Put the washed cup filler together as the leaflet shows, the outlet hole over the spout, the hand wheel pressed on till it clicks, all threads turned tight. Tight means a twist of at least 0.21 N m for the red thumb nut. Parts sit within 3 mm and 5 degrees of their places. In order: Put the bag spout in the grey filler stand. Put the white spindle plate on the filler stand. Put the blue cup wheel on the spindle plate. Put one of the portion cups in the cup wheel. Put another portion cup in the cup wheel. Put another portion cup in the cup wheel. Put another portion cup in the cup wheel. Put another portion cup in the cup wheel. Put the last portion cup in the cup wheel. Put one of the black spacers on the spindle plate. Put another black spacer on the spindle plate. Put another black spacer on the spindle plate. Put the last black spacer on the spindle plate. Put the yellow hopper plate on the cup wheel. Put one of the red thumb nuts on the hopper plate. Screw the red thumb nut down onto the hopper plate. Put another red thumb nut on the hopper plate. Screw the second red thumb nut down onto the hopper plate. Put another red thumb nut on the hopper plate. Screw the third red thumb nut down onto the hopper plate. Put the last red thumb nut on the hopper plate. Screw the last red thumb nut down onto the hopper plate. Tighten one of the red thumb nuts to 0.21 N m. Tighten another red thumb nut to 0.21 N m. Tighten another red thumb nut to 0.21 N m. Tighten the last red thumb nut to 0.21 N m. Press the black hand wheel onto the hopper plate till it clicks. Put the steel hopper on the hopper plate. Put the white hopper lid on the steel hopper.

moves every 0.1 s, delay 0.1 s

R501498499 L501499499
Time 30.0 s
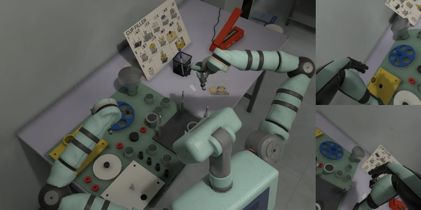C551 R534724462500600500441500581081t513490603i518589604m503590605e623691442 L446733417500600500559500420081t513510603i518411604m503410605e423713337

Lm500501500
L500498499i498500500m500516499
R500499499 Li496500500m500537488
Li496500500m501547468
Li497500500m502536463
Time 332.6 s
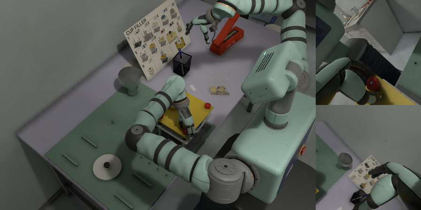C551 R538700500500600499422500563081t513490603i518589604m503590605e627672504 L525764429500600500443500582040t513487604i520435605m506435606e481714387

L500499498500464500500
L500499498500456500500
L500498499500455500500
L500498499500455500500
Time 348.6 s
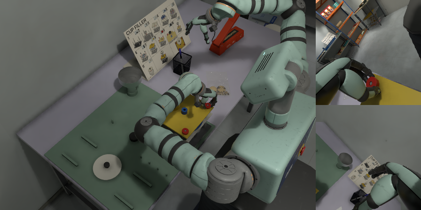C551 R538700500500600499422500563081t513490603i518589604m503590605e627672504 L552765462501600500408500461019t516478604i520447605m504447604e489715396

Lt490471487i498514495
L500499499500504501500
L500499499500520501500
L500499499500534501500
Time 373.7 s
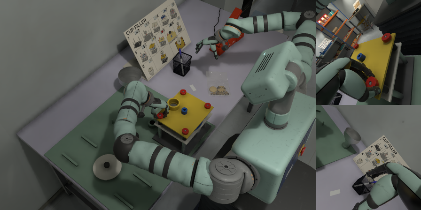C551 R555748528500600499412501548081t513490603i518589604m503590605e646686503 L499765449501600501404501472019t516478604i521446605m504446605e474708374

L501498499500521501500e509515517
L501498499500538501500t496470487m501514494
L501498500500527500500
L501498500500510500500
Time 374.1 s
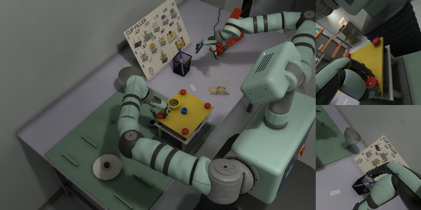C551 R555748528500600499412501548081t513490603i518589604m503590605e647686503 L499765449501600501400501504019t516478604i521446605m505446605e477711380

hold
hold
L501498499500520501500e512509518
L501498499500536501500
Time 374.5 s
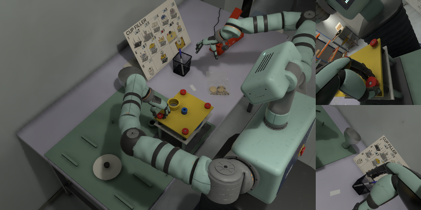C551 R555748527500600499412501548081t513490603i518589604m503590605e647686503 L499765449501600501401501512019t516478604i521446605m506446606e478712382

L501498500500527501500
Lt495470487m499514494
hold
hold
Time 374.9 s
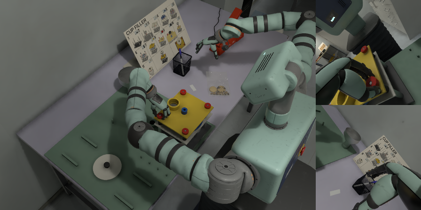C551 R555748528500600499412501548081t513490603i518589604m503590605e647686503 L499765449500600501409500541019t517478604i521446606m506446606e483713390

Lt497477492i498513496m499510496
Lt497492498i499504499m500504499
Lt500501500i500499500m500499500
Lt500501500i500499500
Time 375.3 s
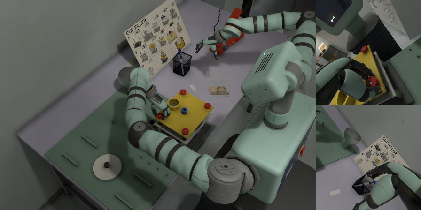C551 R555748528500600499412501548081t513490603i518589604m503590605e647686503 L499765449500600501409500541021t517479604i521445606m506445606e483713390

Lt499501500i500499500m500498500
Lt499502500i500498500m500498500
Lt498505500i499494500m500494500
Lt496509500i499490499m500490499
Lt496506500i499493499m500492499
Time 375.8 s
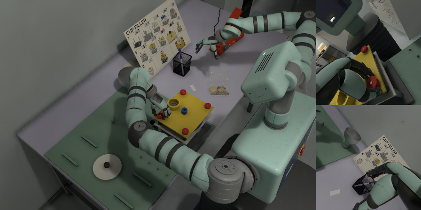C551 R555748528500600499412501548081t513490603i518589604m503590605e647686503 L499765450500600501409500542028t517482604i521442606m506442606e484713390

Lt497502500m500496500
hold
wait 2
L500498498
L500497498500497500500
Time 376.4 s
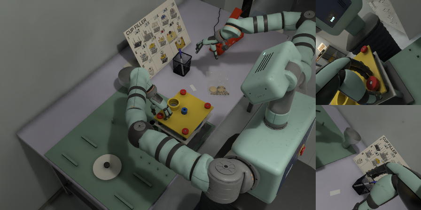C551 R555748528500600499412501548081t513490603i518589604m503590605e647686503 L499765450500600501409500542040t513487604i520435605m506435606e484713390

L501497498500481500500
L501498498500464500500
L500499498501456499500
L499499498501454499500
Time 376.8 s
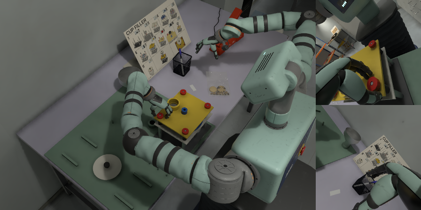C551 R555748528500600499412501548081t513490603i518589604m503590605e647686503 L499764450499600500400499507039t513487604i520435605m506435606e479714384

L499498498501454499500
L500498498501454499500
L501498499501454499500e489489469
L500499499500454500500
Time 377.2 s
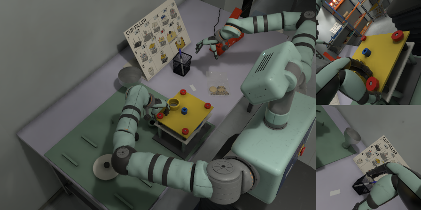C551 R555748528500600499412501548081t513490603i518589604m503590605e647686503 L499764449499600500419499441039t513487604i520435605m506435606e472715367

L500499498500454500500
L501498498501454499500
L501498498501455499500m499500500
L501498498501458500500
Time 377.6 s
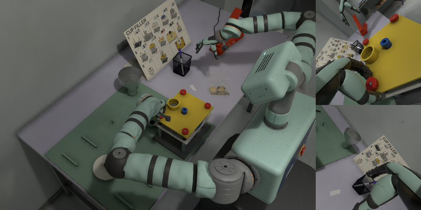C551 R555748528500600499412501548081t513490603i518589604m503590605e647686503 L499765449500600499484499401039t513487604i520435605m506435606e469703360

L500498499501473500500
L500498500
hold
hold
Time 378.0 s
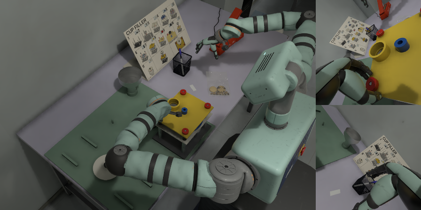C551 R555748528500600499412501548081t513490603i518589604m503590605e646686503 L499764449500600500508500400039t513487604i520435605m505435606e469703361

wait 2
Lt499495500i500505500m500506499
L500499498501500501500
Lt500495500m500505500
Lt500496500i500504500m500504500
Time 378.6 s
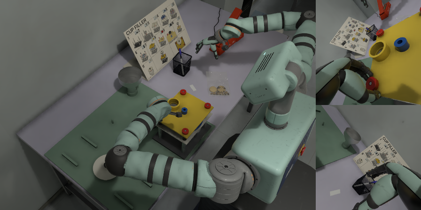C551 R555748528500600499412501548081t513490603i518589604m503590605e646686503 L499764449500600500508500400031t512483605i520439605m505440605e469703360

Lt500496500i500504500m500504500
Lt500496500m500505500
Lt500496500i500504500m501500500
Lt500501500i500504500
Lt500495499i500501500m500503499
Lt501483495i499506498m499510497
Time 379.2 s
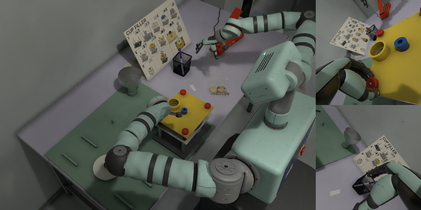C551 R555748528500600499412501548081t513490603i518589604m503590605e647686503 L499764449500600501508501400025t513480605i520443605m506442605e469703360

Lt502481494i499507498m499511496
Lt502479493i498509497m500511496
Lt502478493m500511496
L501498499500502500500
L501498499500512500500t503477492i499510497m499512495
L500499498500522500500t503479493i499509498
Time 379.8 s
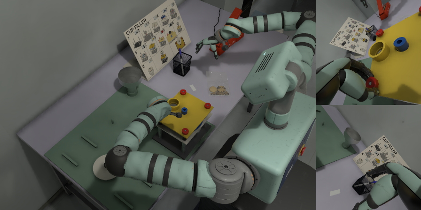C551 R555748528500600499412501548081t513490603i518589604m503590605e647686503 L499764449499600500506500400021t512477604i520444605m505443605e469703360

L500499498500527500500m500511496
L501498499500527499500t500480493
L501498499500517499500
L502498499501506500500t495477491i499511496m500511496
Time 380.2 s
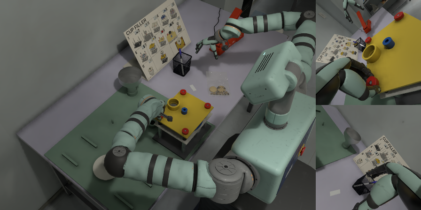C551 R555748528500600499412501548081t513490603i518589604m503590605e646686503 L499764449500600500470500405019t518476604i520444605m505445605e469703359

Lt494474489i499513495m500511495
Lt494471487i499514495m500512494
L502498499500503500500
L502498499500514500500t493472487
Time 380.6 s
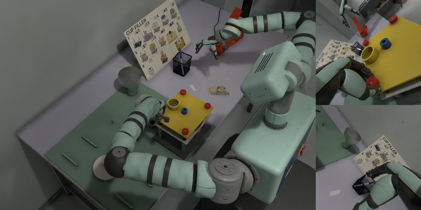C551 R555748528500600499412501548081t513490603i518589604m503590605e647686503 L499765449500600501466501406018t519476604i520445605m504446605e469703359

L502498499500526501500
L502498499500532501500
L502498498500531500500t489473487m501511495
L503498498500520500500
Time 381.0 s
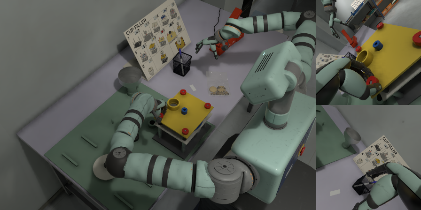C551 R555748528500600499412501548081t513490603i518589604m503590605e647686503 L499765449500600500438500421016t523474603i520444605m504447604e470708362

Lt484474488
L501498498500503500500
Lt482474488i498512496
hold
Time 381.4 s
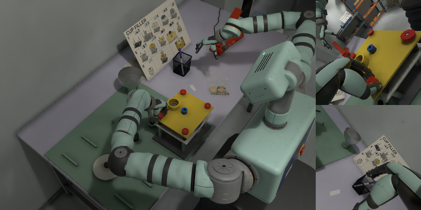C551 R555748528500600499412501548081t513490603i518589604m503590605e647686503 L499765449501600501426501433015t524473603i521446604m504447604e470710364

Lt488479492i498509497m501508497
Lt495493498i499503499m501503499
Lt500501500i500499500m500499500
Li500499500
L502498497t498502500i500499500m500498500
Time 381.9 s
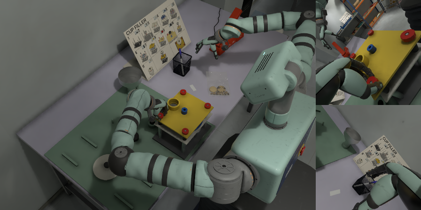C551 R555748528500600499412501548081t513490603i518589604m503590605e647686503 L499765450500600501426501433017t526475603i521444605m503447604e470710364

Lt498502500i500498500m500497500
Lt496507500i500494500m500494500
Lt492514501i500488500m501486500
Lt491518501i499484501m502482501
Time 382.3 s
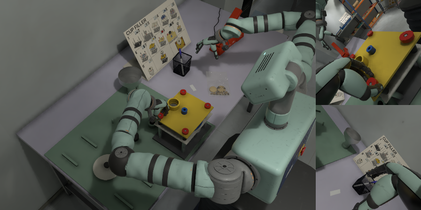C551 R555748528500600499412500548081t513490603i518589604m503590605e647686503 L499764449500600500425501434026t523479603i521440605m503441604e470710364

Lt492516501i499486501
Li499492500
Lt497504500
Lm500499500
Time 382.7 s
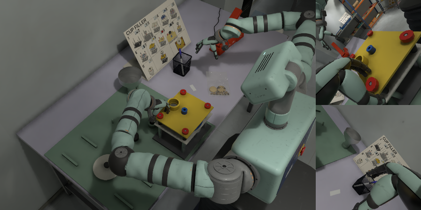C551 R555748528500600499412501548081t513490603i518589604m503590605e647686503 L499764449500600500425500434059t514497605i520425605m505425605e470711364

hold
Lt499500500
hold
L500498499
hold
L500497498
L500490498
L499483499
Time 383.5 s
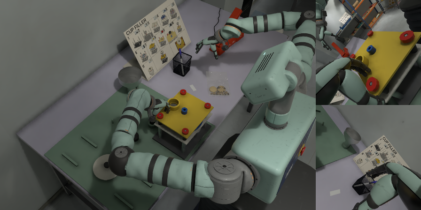C551 R555748528500600499412501548081t513490603i518589604m503590605e647686503 L499764449500600500425500434060t513497604i520424605m505425605e470710364

L492481499
L483483499500499500500
L472493498500495500500
L462505498500492501500
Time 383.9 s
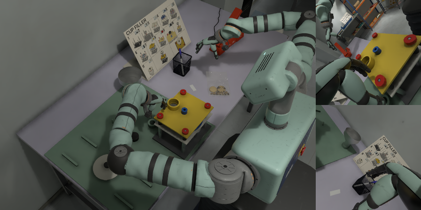C551 R555748528500600499412500548081t513490603i518589604m503590605e647686503 L494757449500600500426500433060t513497604i520424605m505425605e470707363

L459518498500489501500
L461528499500487500500
L468537499500486500500
L475543499500486501500
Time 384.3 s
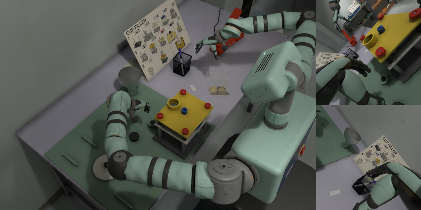C551 R555748528500600499412501548081t513490603i518589604m503590605e647686503 L476767449501600500439500421060t513497604i520424605m505425605e470712361

L481547499500486501500e505523501
L487548499501486501500e505523502
L493542498501490502500
L497535499500494501500
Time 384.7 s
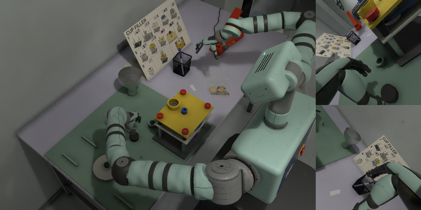C551 R555748528500600499412501548081t513490603i518589604m503590605e647686503 L469787450500600500456500410060t513497604i520424605m505425605e472722362

L499524499
L501514499
L501506498
hold
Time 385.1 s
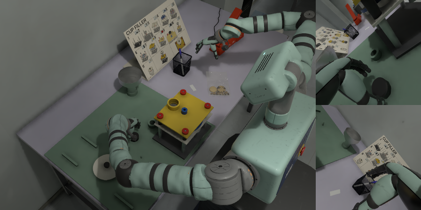C551 R555748528500600499412501548081t513490603i518589604m503590605e647686503 L468797450500600499459499409060t513497604i520424605m505425605e474729363

hold
hold
L500502500501499501500
L500506500
L500507500
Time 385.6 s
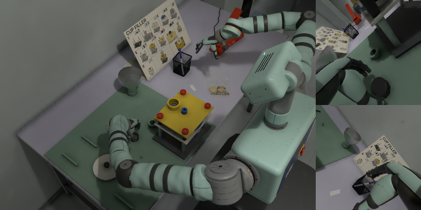C551 R555748528500600499412501548081t513490603i518589604m503590605e647686503 L468798450499600500460500409060t513497604i520424605m505425605e474729363

L500507499
L500507498
L501507499
L501505499
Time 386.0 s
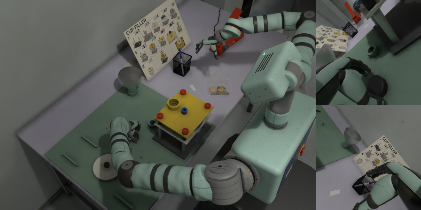C551 R555748528500600499412501548081t513490603i518589604m503590605e647686503 L468802450499600500460500408060t513497604i520424605m505425605e475732364

L500503499
L500501499
hold
hold
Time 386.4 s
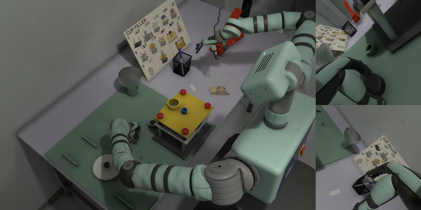C551 R555748528500600499412501548081t513490603i518589604m503590605e647686503 L468804450499600500460500408060t513497604i520424605m505425605e476733364

Lt500497500i500503500m500503500
Lt500495500i500506500m500505500
Lt500495500m500505500
Lt500495500i500505500m500505500
Lt500495500i500505500m500505500
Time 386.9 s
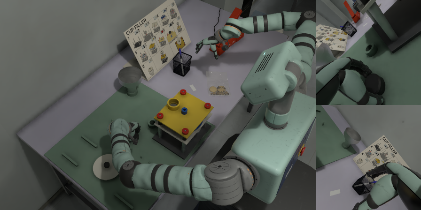C551 R555748528500600499412501548081t513490603i518589604m503590605e647686503 L468804450499600500460500408050t513493604i520430605m505429605e476733364

Lt500495500i500505500m500505500
Lt500495500i500505500m500505500
Lt500501500i500505500m500505500
Lt500495500i500502500m500502500
Lt501481497i499507499m500507498
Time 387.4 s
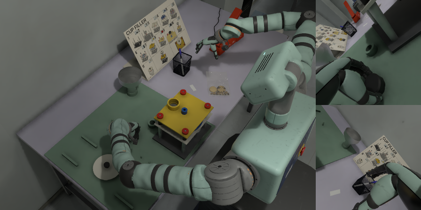C551 R555748528500600499412501548081t513490603i518589604m503590605e647686503 L468804450499600500460500408042t513489605i520435605m505435605e476733364

Lt502468492i499512498m500512496
Lt503467490i499515497m500514495
L500497498t503467490i498518496m500517495
L501490498
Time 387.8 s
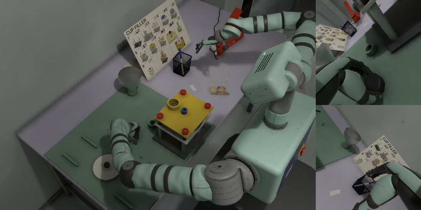C551 R555748528500600499412501548081t513490603i518589604m503590605e647686503 L468804450499600500460500408039t513486604i520435605m505435605e476733364

L501481499
L502468499
L504457499e490472494
L506449500e490467494
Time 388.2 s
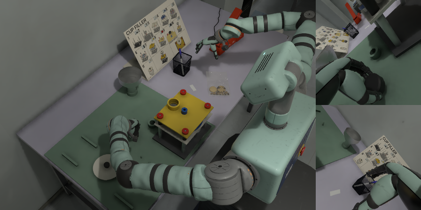C551 R555748528500600499412501548081t513490603i518589604m503590605e647686503 L468796450499600500460500408038t513487605i520436605m505436605e474729362

L509446500500500499500e492467495
L514446500
L518447501
L524450502
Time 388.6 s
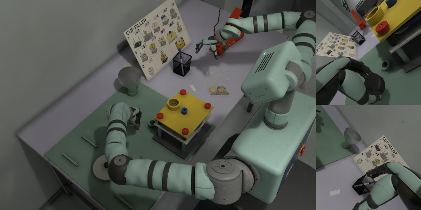C551 R555748528500600499412501548081t513490603i518589604m503590605e647686503 L472774450499600501460500408038t513487605i520436605m505436605e470714359

L530454502
L536459503
L543465504
L548475504e504476511
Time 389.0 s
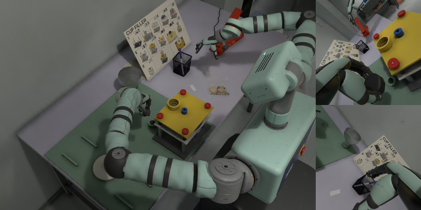C551 R555748528500600499412501548081t513490603i518589604m503590605e647686503 L485755452499600500460500408038t513487605i520436605m505436605e469701359

L551484504e506479517
L553493505
L553503505
L548511504
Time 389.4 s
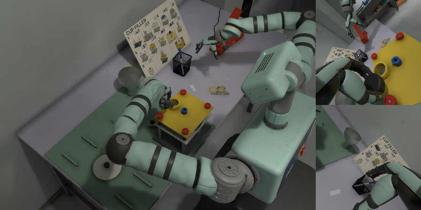C551 R555748528500600499412501548081t513490603i518589604m503590605e647686503 L507748454499600500460500408038t513487605i520436605m505436605e471691365

L541516502
L528517501
L515515500
L506508499
